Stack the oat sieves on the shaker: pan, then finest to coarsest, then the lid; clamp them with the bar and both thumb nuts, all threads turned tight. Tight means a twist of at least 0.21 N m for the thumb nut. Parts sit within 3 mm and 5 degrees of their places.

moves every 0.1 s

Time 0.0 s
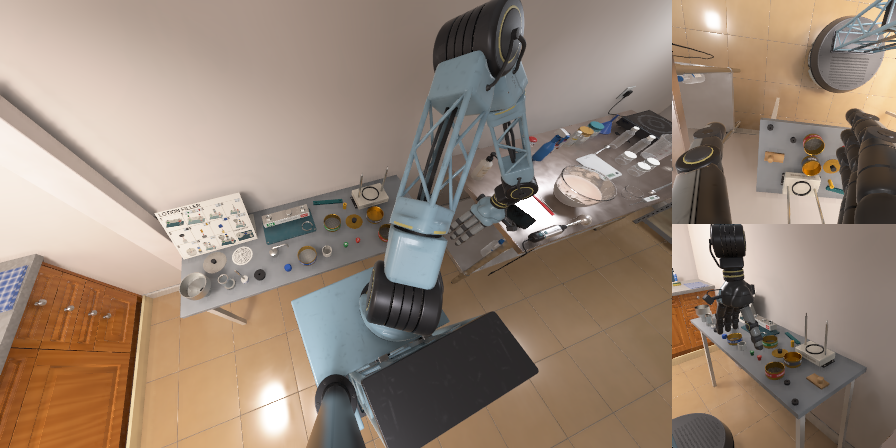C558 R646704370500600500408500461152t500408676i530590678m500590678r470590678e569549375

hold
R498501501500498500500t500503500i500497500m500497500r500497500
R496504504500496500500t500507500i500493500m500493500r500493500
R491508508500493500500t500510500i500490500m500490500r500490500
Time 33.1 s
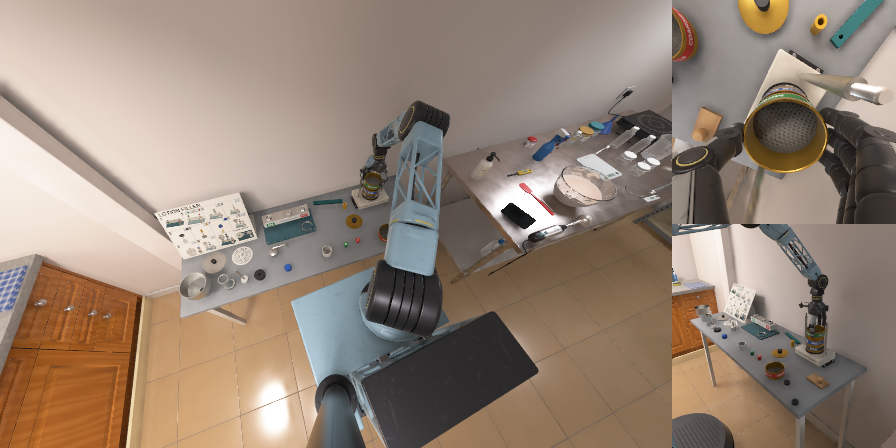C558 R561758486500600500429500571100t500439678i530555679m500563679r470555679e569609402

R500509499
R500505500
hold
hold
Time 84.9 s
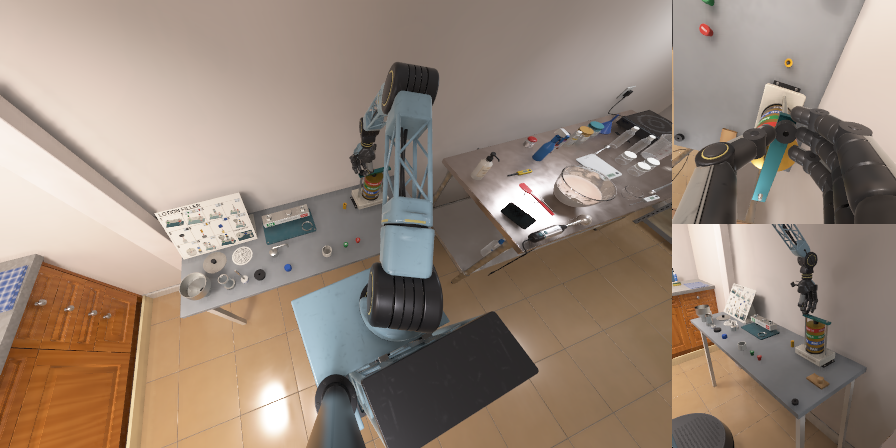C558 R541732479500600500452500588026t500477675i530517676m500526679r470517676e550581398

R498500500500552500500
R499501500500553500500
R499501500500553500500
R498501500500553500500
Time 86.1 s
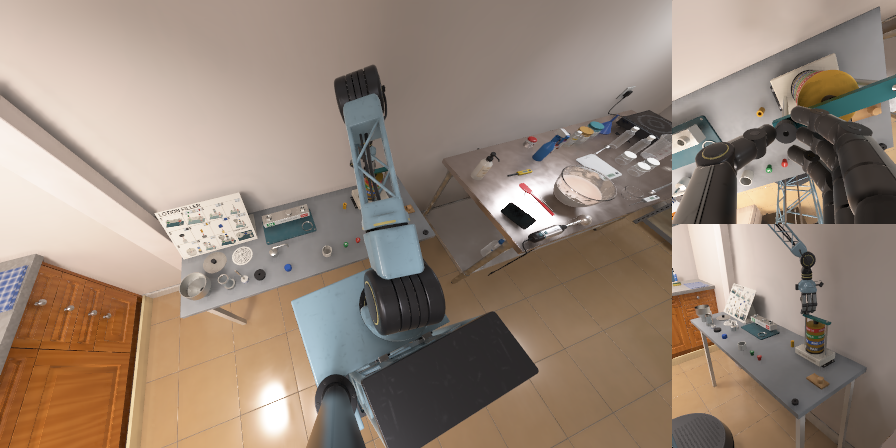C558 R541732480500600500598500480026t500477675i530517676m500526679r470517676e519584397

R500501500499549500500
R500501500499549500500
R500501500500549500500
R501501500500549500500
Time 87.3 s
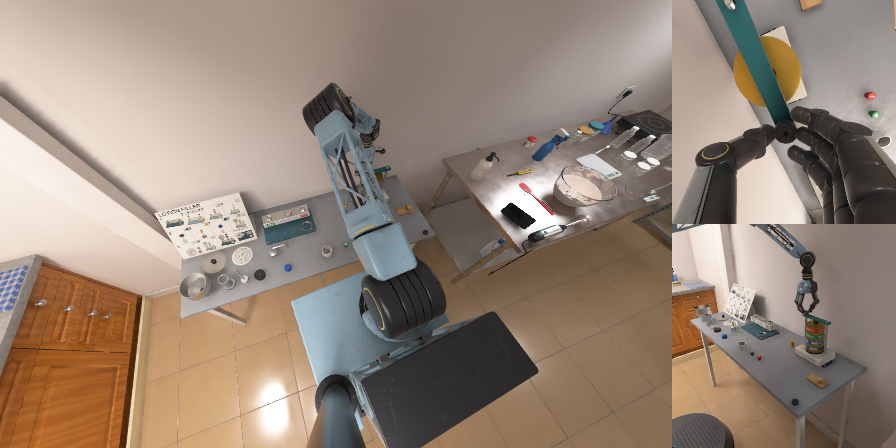C558 R541732480500600500490500401026t500477675i530517676m500526679r470517676e500595396

Rt500504499m500494499
R499502499500497500500t500500499m500500501
R499501499500488500500t500500499i500501500m500501500r500501500
R499501498500476500500t500499500
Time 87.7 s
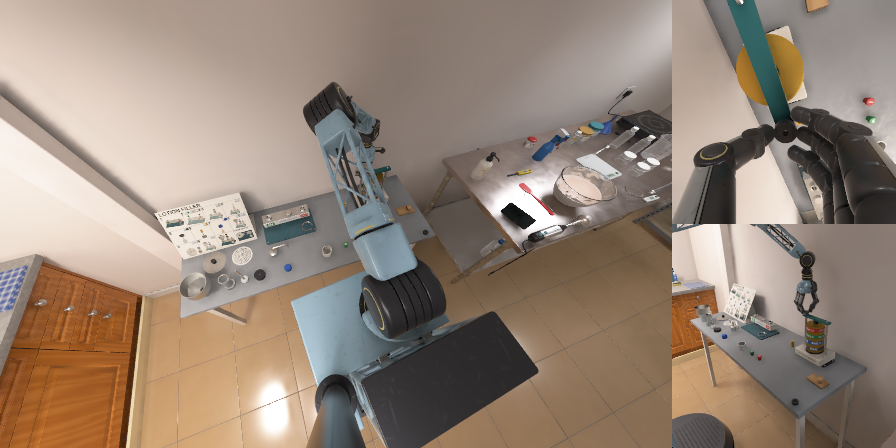C558 R541733480500600500501500400029t500475675i530517676m500527679r470517676e500595396

R499500498500465500500i500502500m500501499r500502500
R500499498500457500500t500499500i500503500m500502500r500503500
R500498499500453500500t500496500i500507501m500505500r500507501
R500499499500453500500t500493500i500509501r500509501
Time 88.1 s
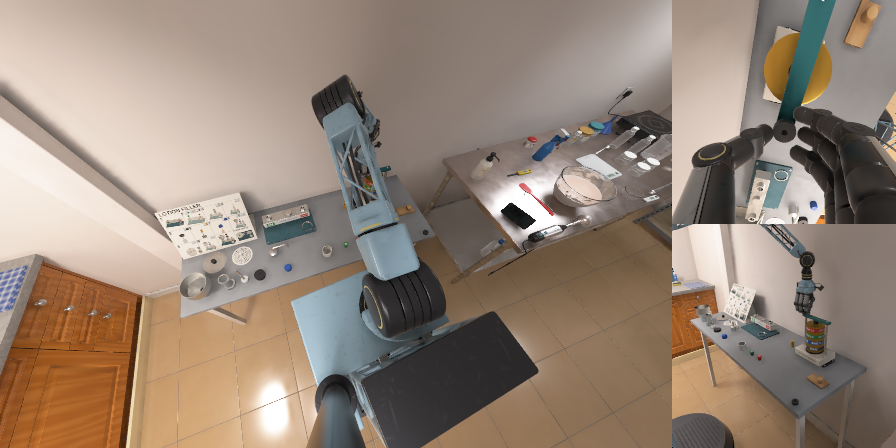C558 R541732480500600500559500419034t500472676i530522677m500530679r470521677e506590397

R500499499500453500500t500493499i500508501m500502499r500508501
R500499499500452500500t500496500i500506501m500499499r500506501
R500499500500451500500t500499500
R500500500500451500500
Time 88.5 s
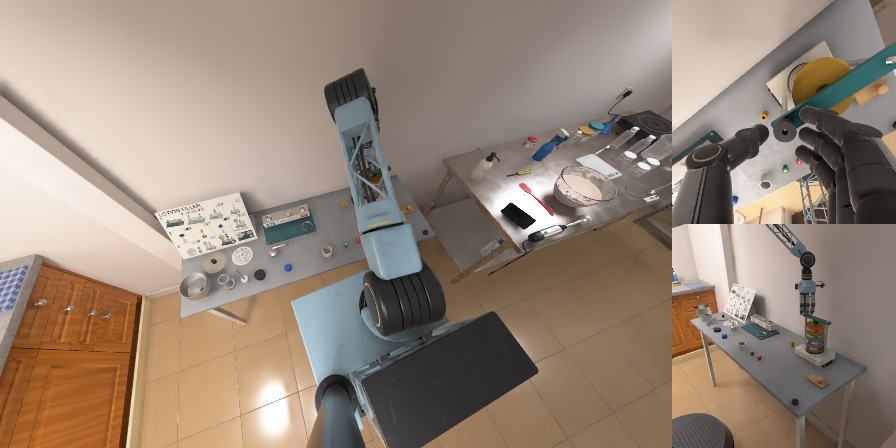C558 R541732480500600500597500476040t500467676i530529678m500530678r470528678e514586397

R500500500501451500500t500501500
R500500500501451500500r500501500
R501499500500450500500
R500499500500449500500
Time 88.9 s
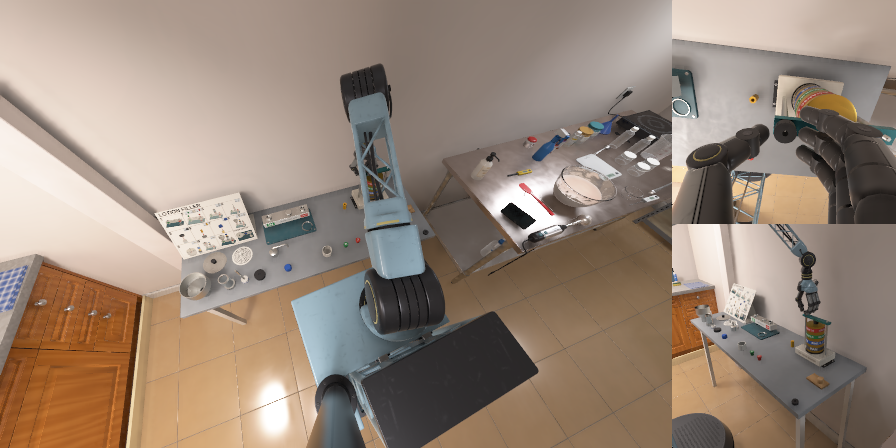C558 R541732480500600500588500547039t500468676i530529678m500530678r470529678e523583398

R500499500500449500500
R500500499500449500500
R501500500500449500500
R500500500500448500500
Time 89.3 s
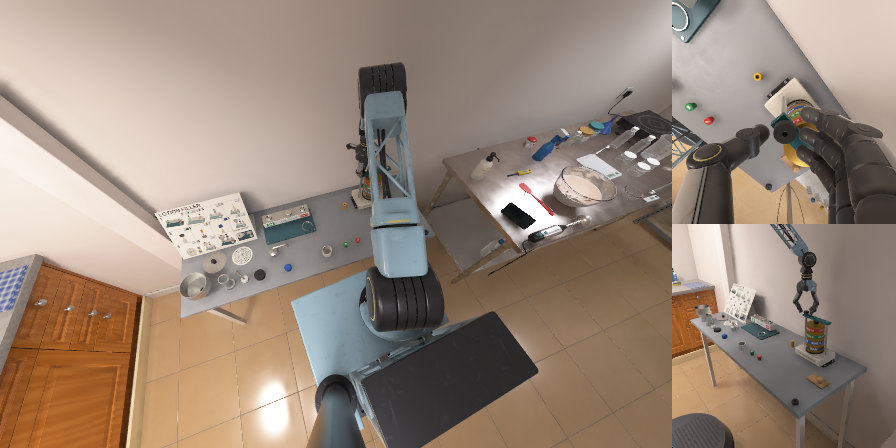C558 R541732480500600500533500594039t500468676i530529678m500530678r470529678e532581398

R500499500500447500500
R500499499500447500500
R501500500500447500500
R500500500500446500500
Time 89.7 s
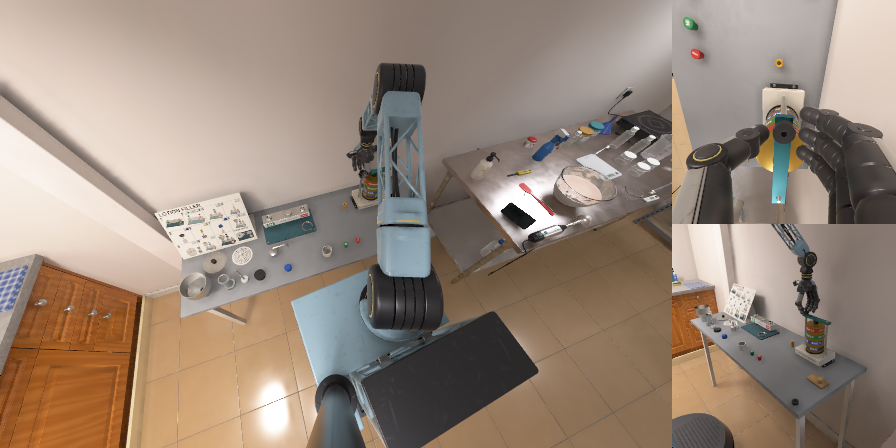C558 R541732480500600500457500590039t500468676i530529678m500530678r470529678e543581398

R500500500500446500500
R500500500500447500500
R500500500500449500500
R500500500500449500500
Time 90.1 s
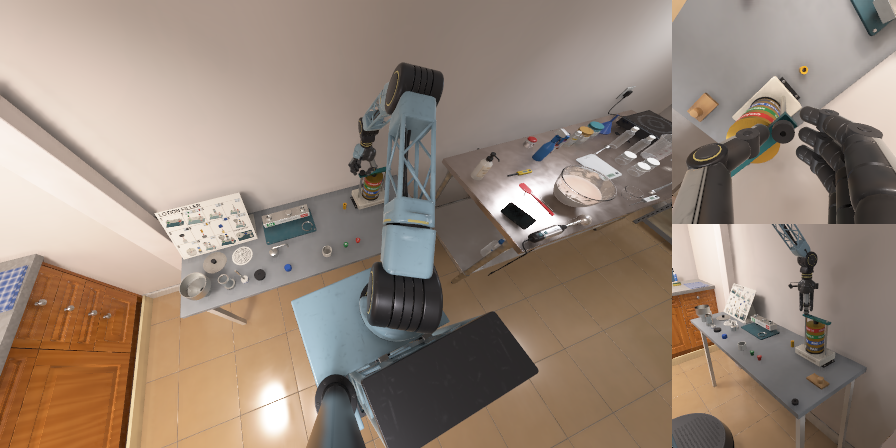C558 R541732480500600500406500535039t500468676i530529678m500530678r470529678e553582398

R500500500500449500500
R500500499500449500500
R500500500500449500500
R500500500500450500500
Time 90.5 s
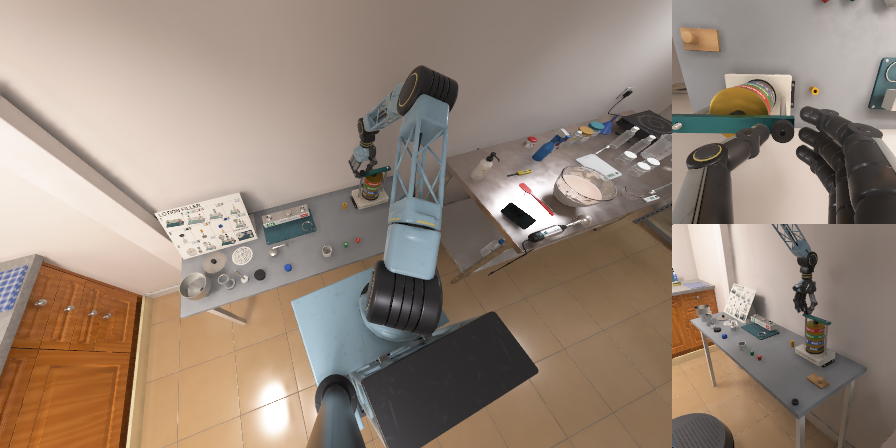C558 R541732480500600500407500462039t500468676i530529678m500530678r470529678e562584397

R501500500500451500500
R500500500500451500500
R500500500501451500500
R500500500500451500500
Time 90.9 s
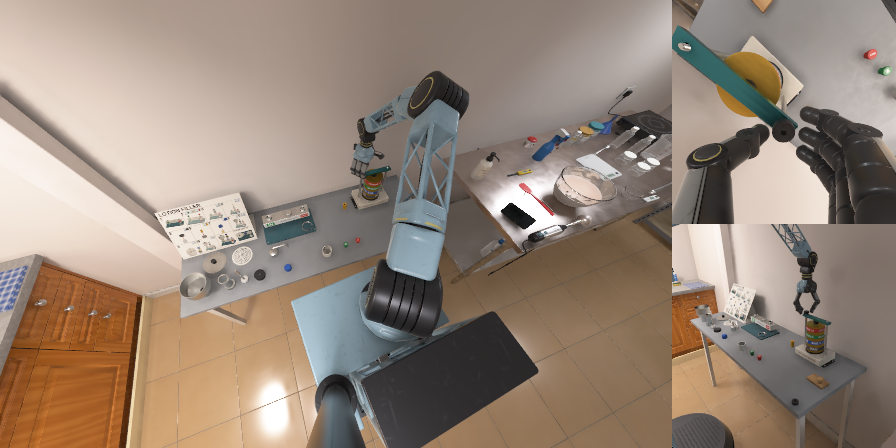C558 R541732480500600500455500411039t500468676i530529678m500530678r470529678e570588396

R500501499500452500500
R500502499500454500500e522515498
R500501500500467500500e522515497
R500500500500485500500
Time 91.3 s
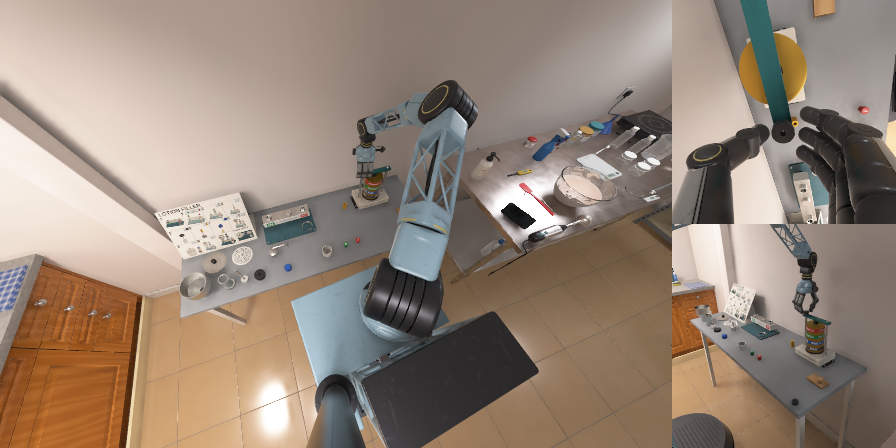C558 R541733480500600500509500400039t500468676i530529678m500530678r470529678e579593396

hold
R499500500
hold
Rt500504500i500496500m500496500r500496500
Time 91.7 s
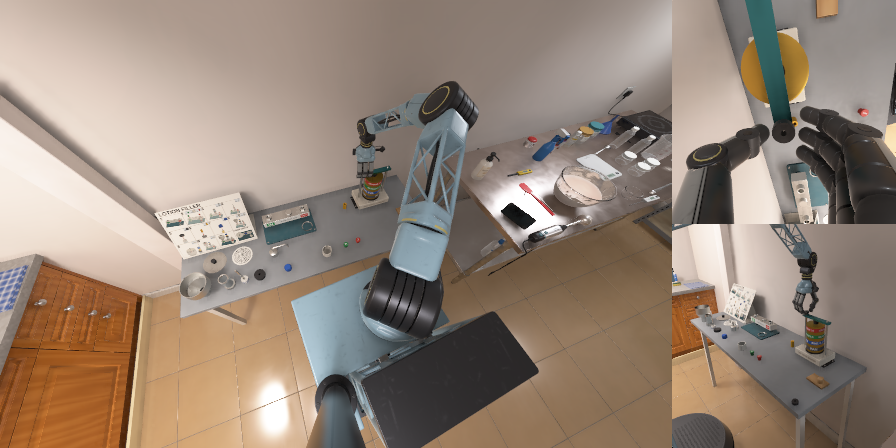C558 R541733480500600500510500400039t500468676i530529678m500530678r470529678e580594396

R500500500500501500500t500507500i500495500m500493500
Rt500504500m500495500r500496500
R500499500500501500500t500504500i500495500m500495500r500496500
Rt500499500i500495500m500495500r500496500
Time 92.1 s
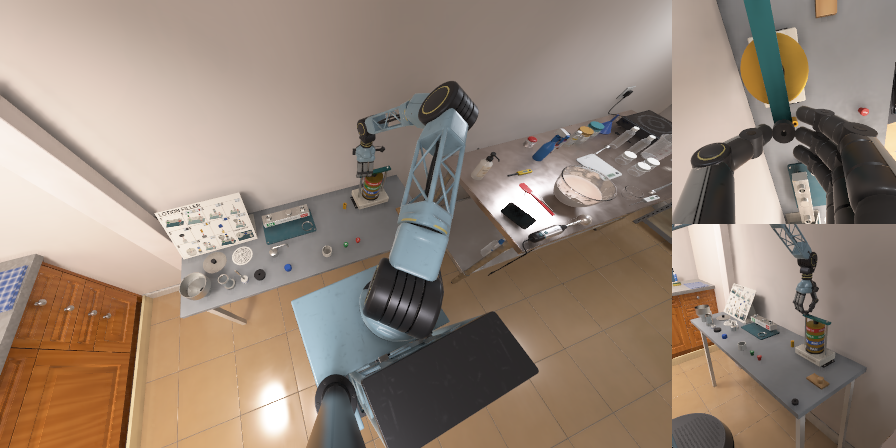C558 R541733480500600500509500400029t500473676i530523678m500525678r470524678e580594396

R500500500500501500500m500499500r500496500
R500500500500509500500t500502500i500501500r500501500
R500500500500519500500t500507498i500499499m500497498r500499499
R500500501500531500500t500511497i500497499m500495498r500497499
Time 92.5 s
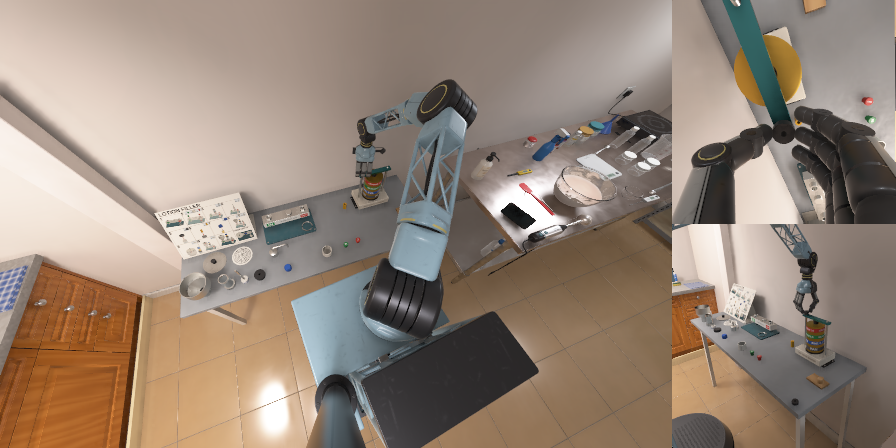C558 R541733480500600500490500401028t500473676i530521677m500524678r470522677e578593396

R500500501500540500500t500512496i500496498m500493498r500496499
R501499500500546500500i500496499m500492498r500496499
R501499499500548500500t500509497m500491498
R501499499500549500500m500490498
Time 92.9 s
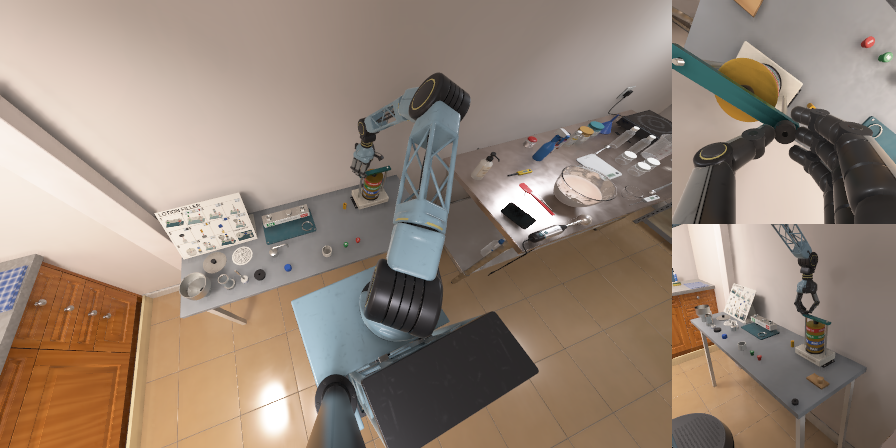C558 R542733480500600500430500428026t500476675i530517676m500525678r470519676e572589396

R501500499500549500500i500499500e484491501
R501500499500549500500r500499500
R501499499500549500500i500499500m500489497
R500499499500549500500
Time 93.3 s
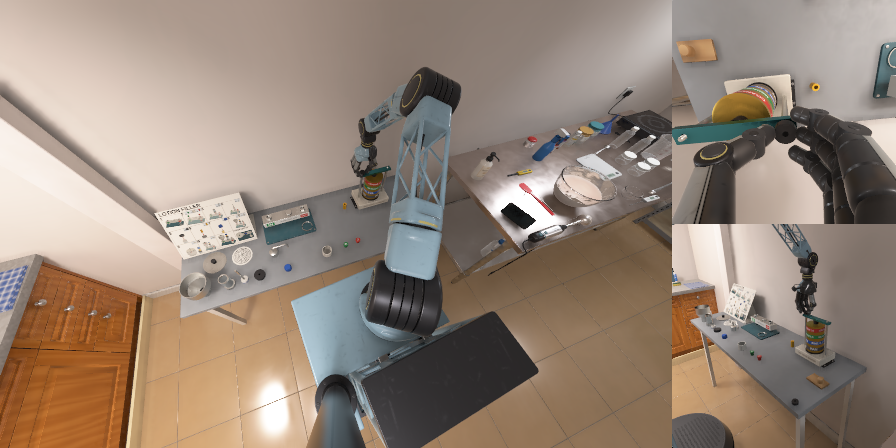C558 R542733480500600500400500491026t500476675i530516676m500526679r470518676e564585397

R500500498500549500500r500499500
R500500499500550500500t500509498
R500499499500551500500
R499500499499551500500i500499500m500488497
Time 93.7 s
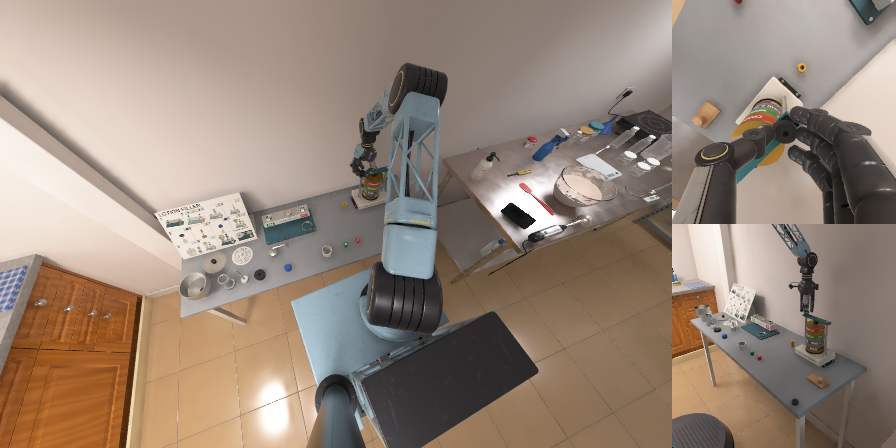C558 R542733479500600500420499560026t500477675i530516676m500526679r470517676e555582397

R499500499499551500500
R499500499500553500500
R499500499500554500500
R499500499500554500500
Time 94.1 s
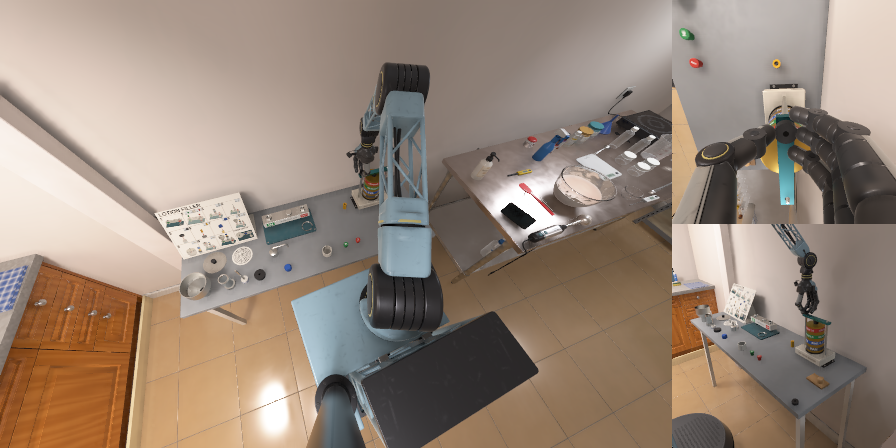C558 R542733479499600500485500599026t500477676i530515676m500526679r470517676e545581398

R499500500499553500500
R499500500499553500500t500507497
R499500500500553500500
R499500500500552500500
